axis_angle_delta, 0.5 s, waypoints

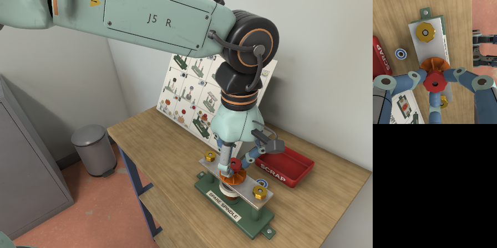R 442 -200 137, -1 1 -100, -75 66 1, 29, tips 0 -22 146, 19 11 146, -20 12 146. Base. Camera 183 -404 486, 47 65 -59, 77 -63 -9

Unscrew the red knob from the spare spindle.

position: -0.1 -0.1 0.1; rotation: -0.01 0.01 -1.00 39.3; gripper: 4.3; thumb: 0.0 -0.8 0.0; index: 0.5 0.3 0.1; middle: -0.7 0.3 0.1
base: 0.0 0.0 0.0
